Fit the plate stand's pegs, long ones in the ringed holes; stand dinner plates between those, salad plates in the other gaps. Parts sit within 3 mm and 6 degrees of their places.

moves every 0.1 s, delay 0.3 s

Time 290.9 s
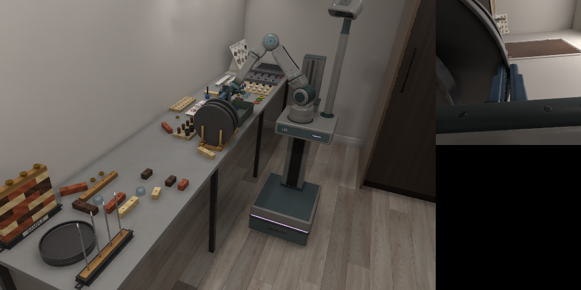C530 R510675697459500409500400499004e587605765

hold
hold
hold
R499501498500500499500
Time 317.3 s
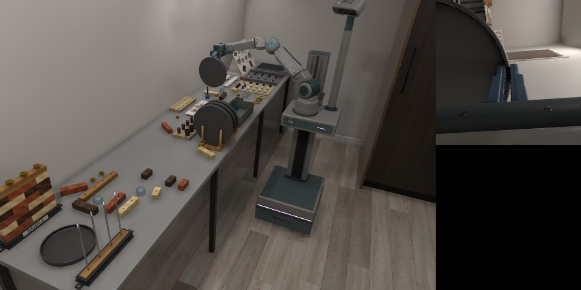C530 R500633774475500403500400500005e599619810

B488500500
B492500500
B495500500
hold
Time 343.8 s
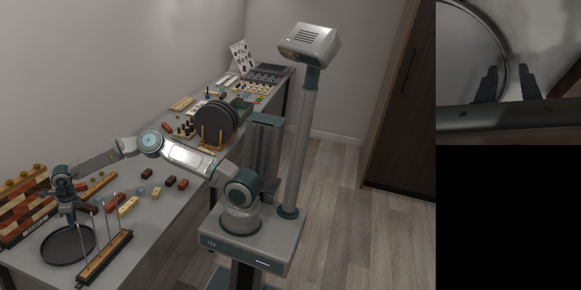C530 R362736502500600500482500598028e444650521

R500506500
R500506500
R500506500
R500506500
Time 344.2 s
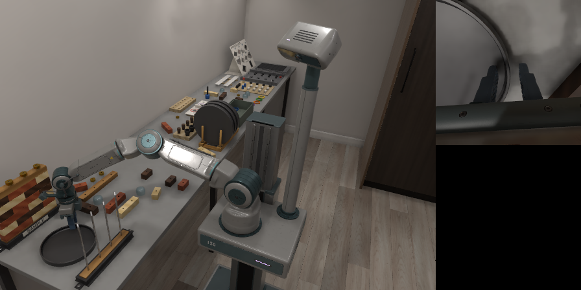C530 R362739503500600500482500598028e443652521

R500506499
R500500500
hold
hold
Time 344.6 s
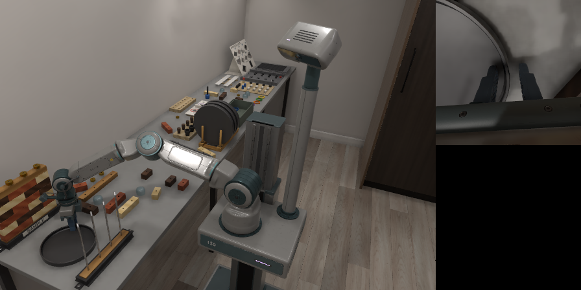C530 R362740503500600500482500598028e443653521

hold
hold
hold
R500500499500500500472
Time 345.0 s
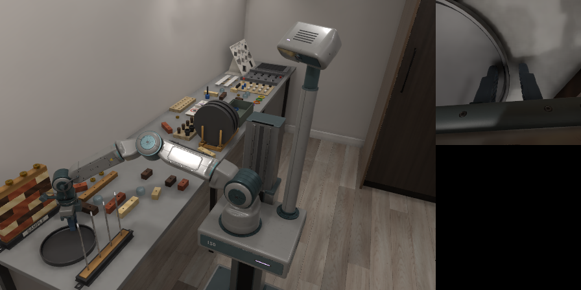C530 R362740503500600500482500598028e443652521

hold
hold
hold
hold
hold
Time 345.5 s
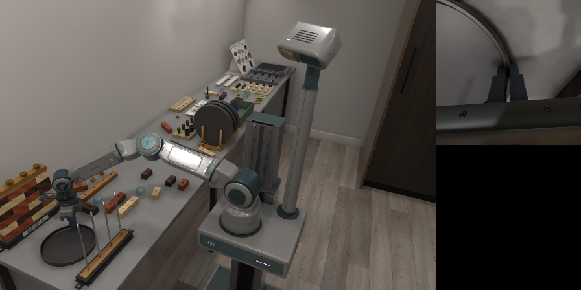C530 R362740502500600500482500598005e443652521

R500494501503500501500
R500488502506500502500
R500482503509500502500
R500479503511500502500
R499474503514500503500
R500470503516500504500
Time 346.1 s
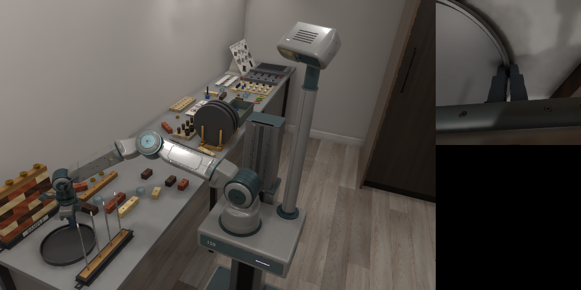C530 R362737503499600506482494598005e444648519

R500469502517500504500
R501469501518500503500
R500469499518500503500
R501470498519500504500
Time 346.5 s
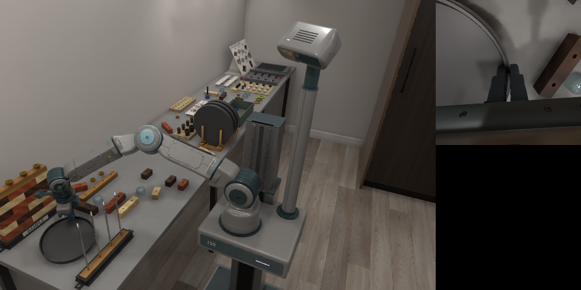C530 R362727504494596528483472594005e444638511

R501471499519500504500
R501472500519500504500
R500474500518500504500
R500477499518500504500
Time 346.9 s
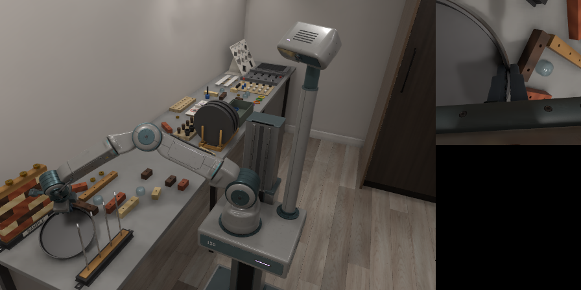C530 R362714504490584553485446583005e445631499

R500478499519501504500
R501478500519501504500
R500470501519500504500
R500461503519500504500
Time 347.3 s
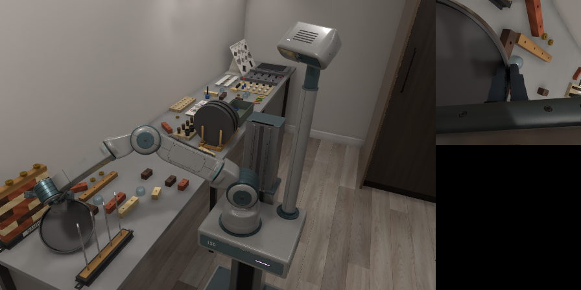C530 R362704504486566574488425565005e445630489

R500455503518500504500
R500455504518500504500
R500455503518500504500
R500455502519500504500
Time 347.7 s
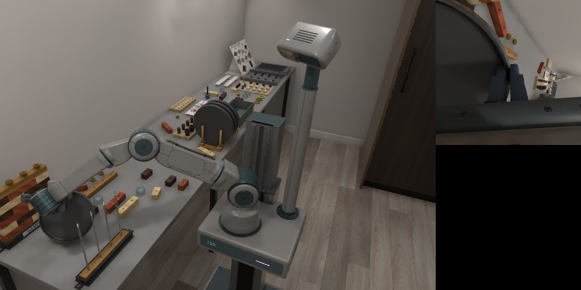C530 R362690505484542589493409541005e446628481

R500455502519500504500e503497491
R500454502518500504500e504495494
R500450502511500503500
R501448501
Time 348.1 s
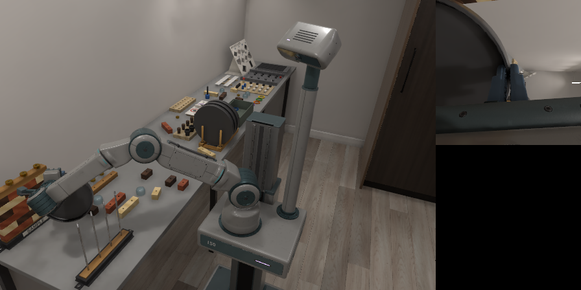C530 R362671506482515597497401514005e448626476

R501454500501500501500
R500465500
R499481500
hold
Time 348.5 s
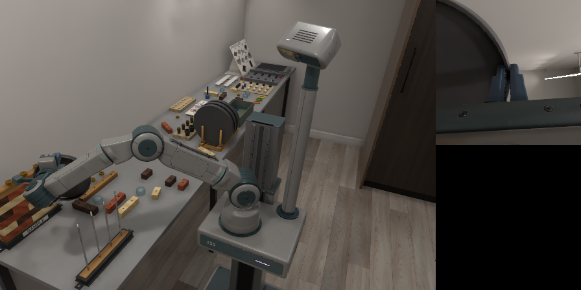C530 R362651507482502598500400502005e452620475

hold
R501500500501500500500
R501499500
hold
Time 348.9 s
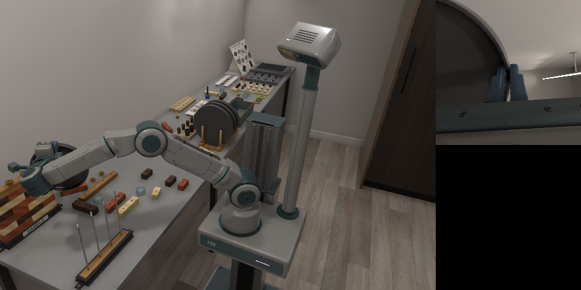C530 R362644507482501598500400501005e453619475

B498500500
B494500500
B489500500
B485500500
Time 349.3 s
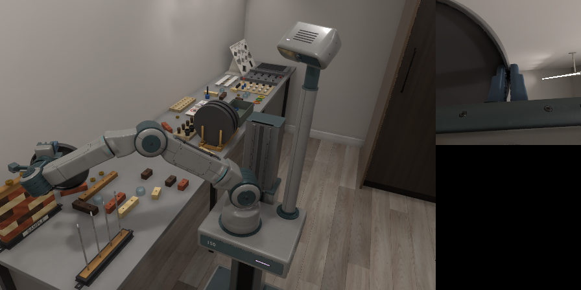C530 R362644507482501598500400501005e453619475

B481500500
B477500500
B473500500
B469500500
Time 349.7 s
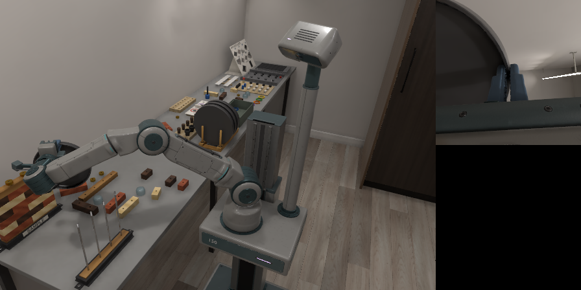C530 R364644511482501598500400501005e455619480

B464500500
B460500500
B457500499
B454500499
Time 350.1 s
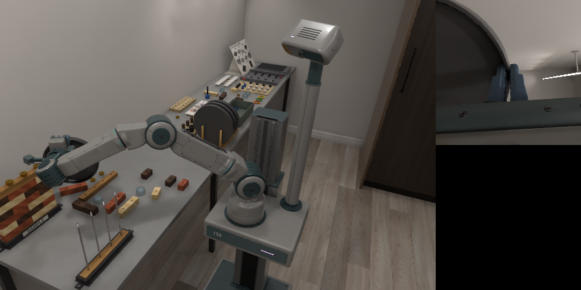C530 R369644522482501598500400501005e461619492

B450500500
B447500500
B444500500
B441500500
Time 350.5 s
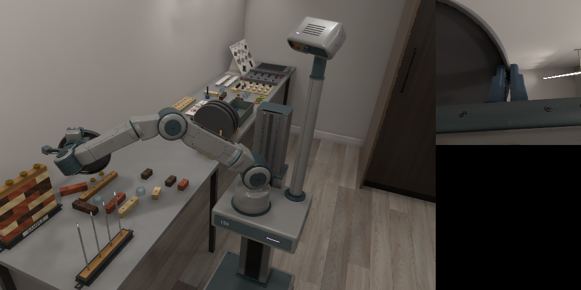C530 R377644539482501598500400501005e469619510

B438500500
B435500500
B433500499
B431500499
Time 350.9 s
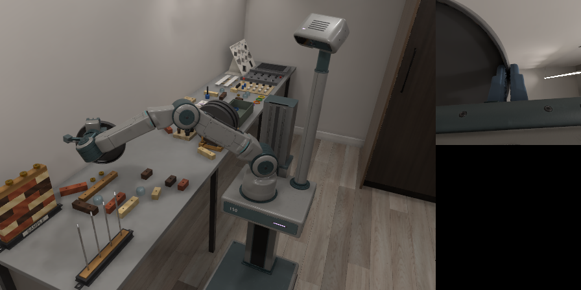C530 R387644561482501598500400501005e480619532

B429500499
B427500500
B425500500
B424500500
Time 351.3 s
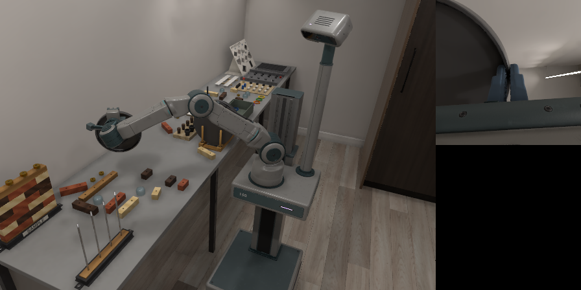C530 R400644587483501598500400501005e492619558

B423500500
B423500500
B422500500
B422500499
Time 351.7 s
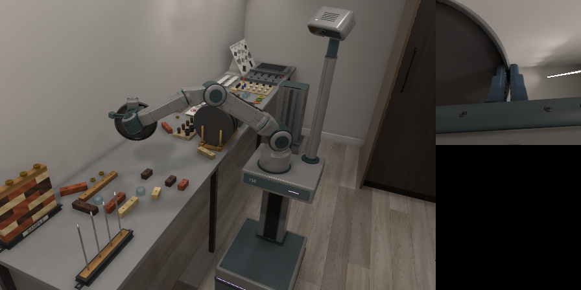C530 R413644616483501598500400501005e506619587

B422500499
B422500499
B422500500
B423500500
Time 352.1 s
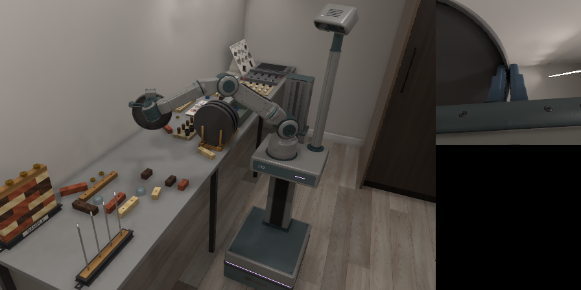C530 R428644646483501598500400501005e520619617

B424500500
B426500500
B427500500
B428500500
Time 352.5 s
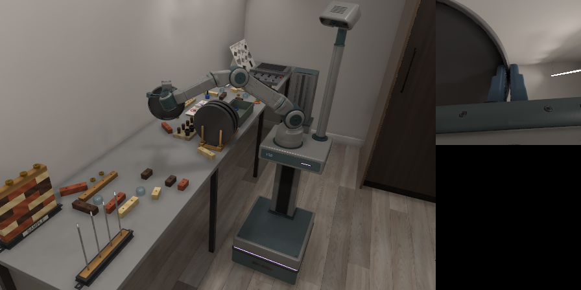C530 R442644675483501598500400501005e534619647

B430500500
B432500500
B435500499
B437500499
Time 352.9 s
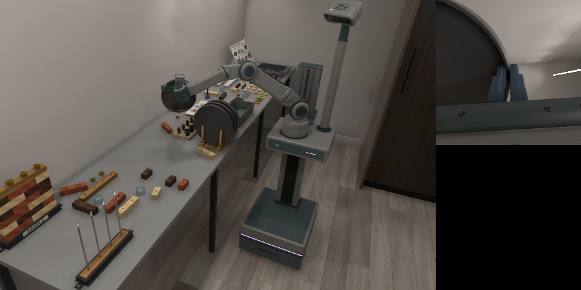C530 R455644703483501598500400501005e548619674

B440500499
B442500500
B446500500
B449500500
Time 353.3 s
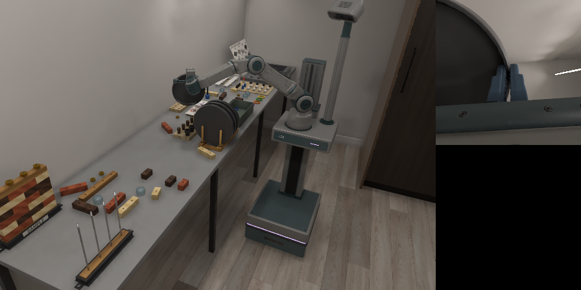C530 R467644728483501599500400501005e559619699

B452500500
B456500500
B460500500
B463500500
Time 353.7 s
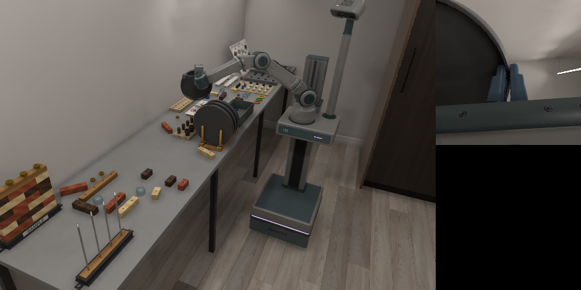C530 R477644749483501599500400501005e569619718

B467500500
B471500500
B475500500
B480500500
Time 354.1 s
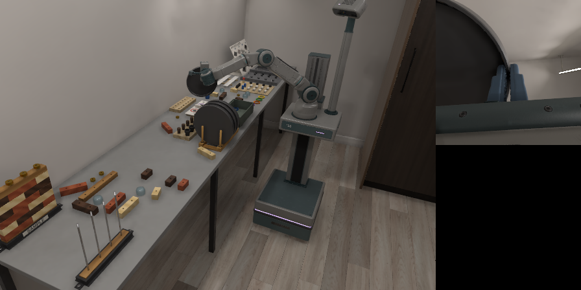C530 R484644764483501599500400501005e576619733

B484500500
B488500500
B492500500
hold
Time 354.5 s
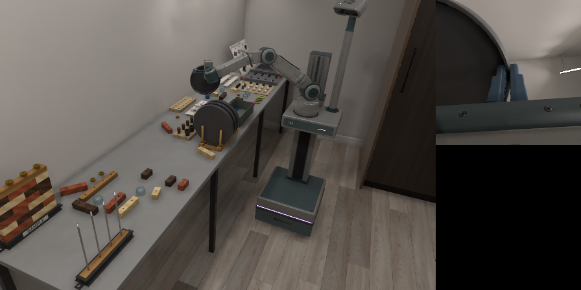C530 R489644773483501599500400501005e580619741

hold
hold
hold
hold
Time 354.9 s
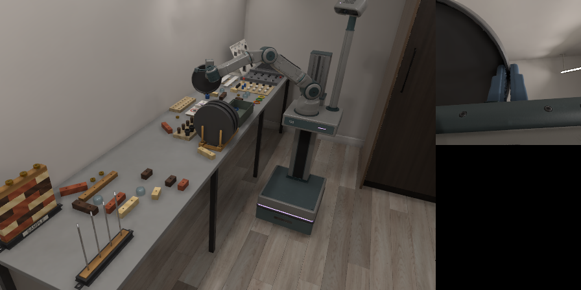C530 R490644775483501599500400501005e581619743

R502497498500495500500
R503495495501489500500
R506491494501485500500
R507491492500483500500
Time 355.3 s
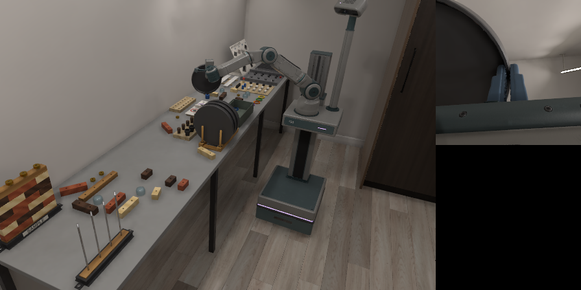C530 R490644775482501598500400501005e582617743

R507491491500482500500
R508491491500481500500
R508492491500481500500
R507492491500482500500
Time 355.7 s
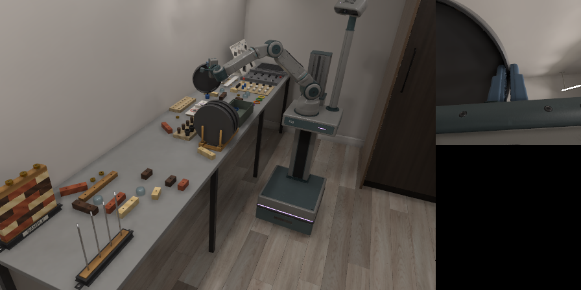C530 R491641772460500592500400500005e593604746

R507491490501482500500
R507490490501481500500
R508491490500481500500
R508491490500481500500
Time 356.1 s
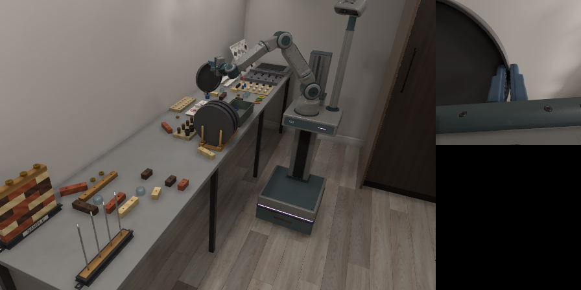C530 R494638768437501577500400501005e605594749

R508491490501481500500
R509491490501482501500
R509491490500482501500
R509491489500481500500
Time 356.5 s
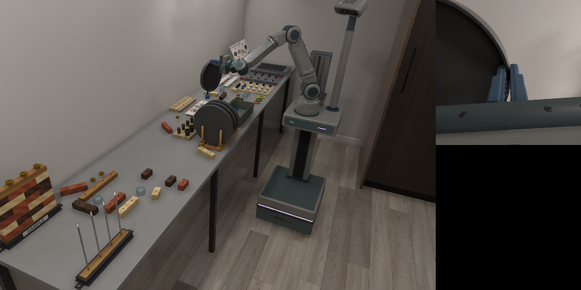C530 R497635764417501556500400501005e619587753

R510491490501481500500
R510491490501482501500
R509491489501482501500
R510491489501481500500
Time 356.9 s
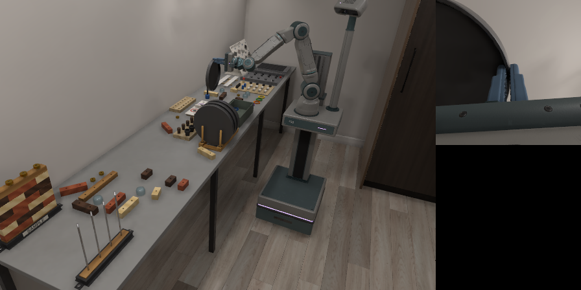C530 R500632759405501531500400501005e630582755

R511491489501481500500
R511491490501481501500
R510491489500481501500
R511492489500481501500
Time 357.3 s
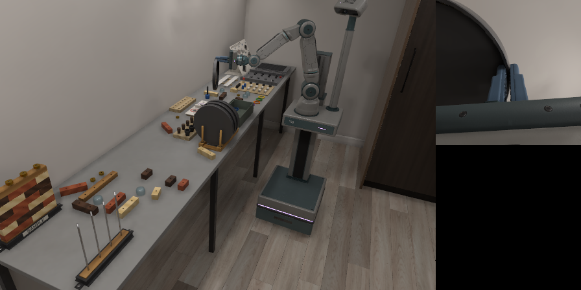C530 R505629754400501504499400500005e638580757

R512490489500481501500
R511491489501481501500
R511491489500481501500
R511493489500481501500
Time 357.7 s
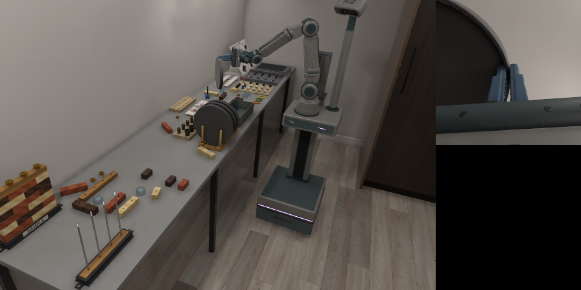C530 R509626749403500476500400500005e642580758

R511493490500481501500
R510494490500481501500
R510495491500481502500
R511497490500481502500e484505514
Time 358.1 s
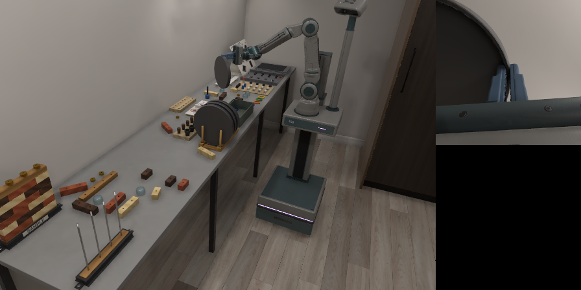C530 R514623745413501451499400500005e641580760

R510497491499481501500
R510497492499481501500
R510498492500480501500
R510501492500481501500
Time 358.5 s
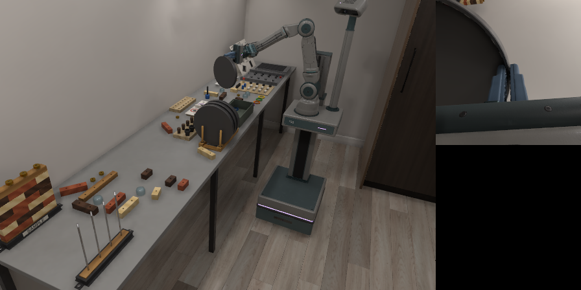C530 R518622740430501429499400499005e635581765

R512511489499486501500
R512523484499491501500
R508537483
R502548486
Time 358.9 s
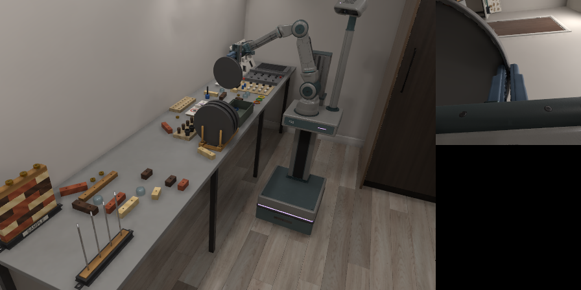C530 R523623737452501412499400499005e628584770

R497554490
R496553491
R497549491e470519513
R497543491
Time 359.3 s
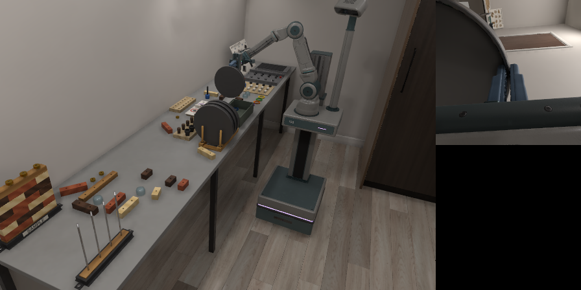C530 R525640731457500410501400500005e619588773

R497535493
R498527493
R499515496
hold
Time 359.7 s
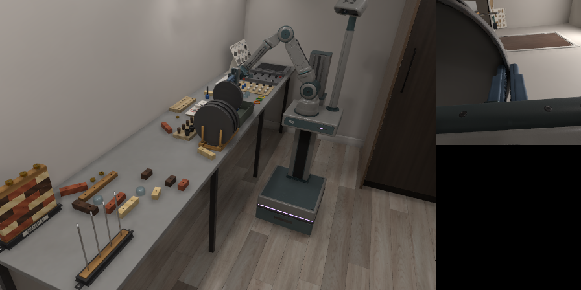C530 R523660727456500410501400500005e607596778

hold
hold
hold
hold
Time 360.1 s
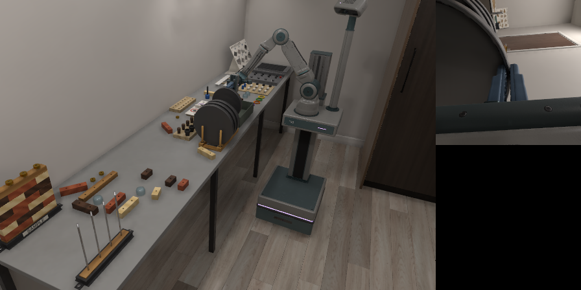C530 R522666726457500410500400499005e605598778

R501507498500497500500
R501517496501495499500
R501531497500496499500
R501540499500498500500
R501539500
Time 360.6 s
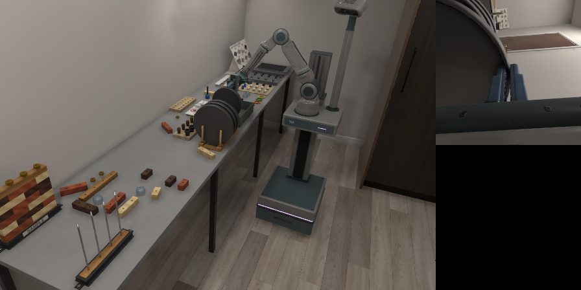C530 R523668725459501409500400499005e602600779

R500531500
R501521500
R501513500
R500505500
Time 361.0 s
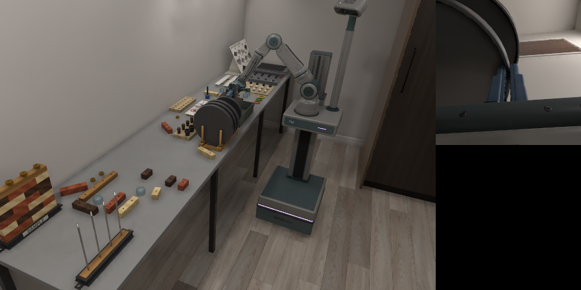C530 R523684725461502408499400498005e593610782

hold
hold
R500499500
hold
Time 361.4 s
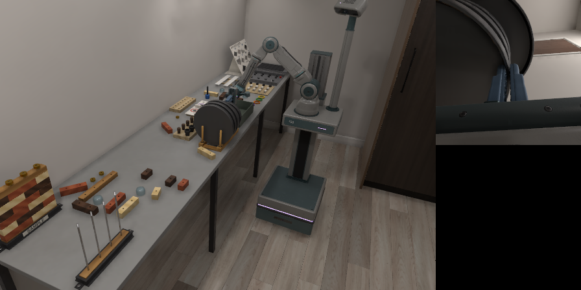C530 R523688725461501408500400499005e591612783

hold
hold
R500500500500500500523
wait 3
R500500500501500500500
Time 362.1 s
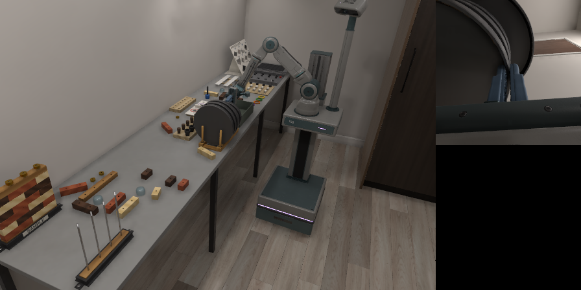C530 R522688725461502408499400498028e591612783

R500502499505500498500
R500503498510500495500
R500503498514500494500
R500502498516500493500
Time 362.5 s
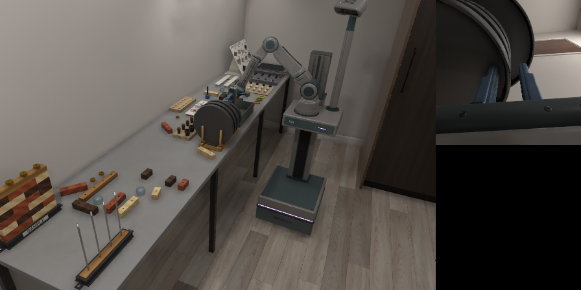C530 R522689725461505408498400496028e591611782

R500502498516500493500
R500501498516500493500
R499502499517500493500
R499502499517500493500
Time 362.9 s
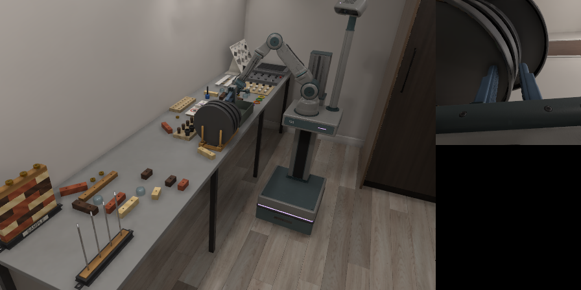C530 R522690724463528411488404475028e597603775

R499502499516500493500
R500502500515500494500
R500502501513500495500
R500501502510501496500
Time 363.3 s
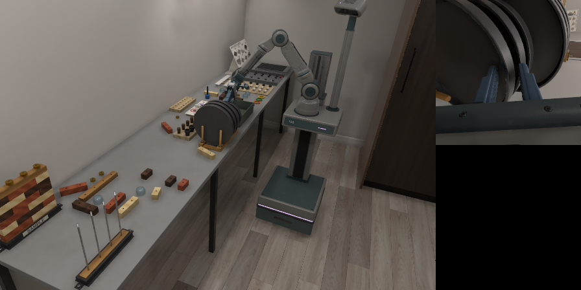C530 R522691723468552421478414453028e602597766

R501501502506501498500
R501500502503500499500
R501500502
hold
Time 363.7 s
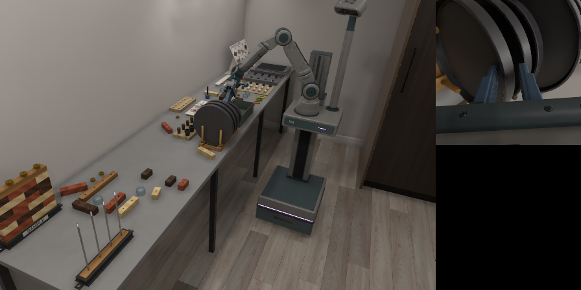C530 R522692724471565429472424441028e605595762

hold
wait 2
R503491507
R507482515500500500540
R509475520500500500540
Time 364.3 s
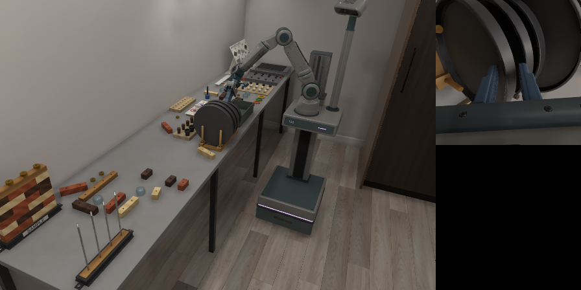C530 R523692725472565430472424441028e605594761

R508472520500500500539
R508465520
R509458522
R509454523e526488504
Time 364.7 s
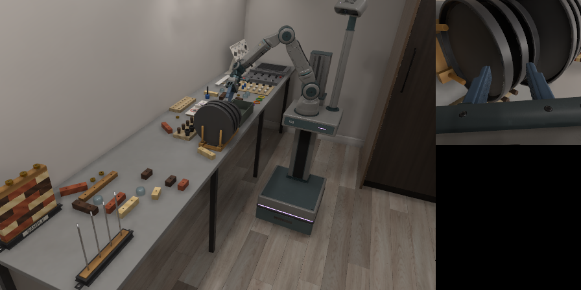C530 R525684731472566430472425441071e612590762

R508456522e523490505
R507464518
R506474513
R503486507
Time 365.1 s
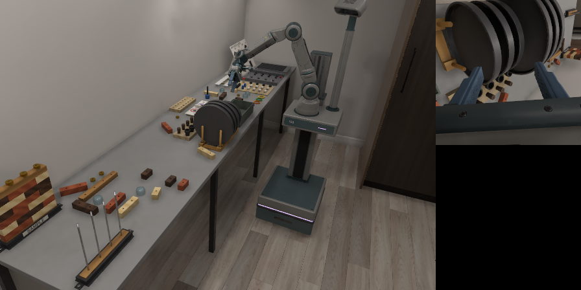C530 R529666740472566430472425441070e623585763

hold
hold
hold
hold
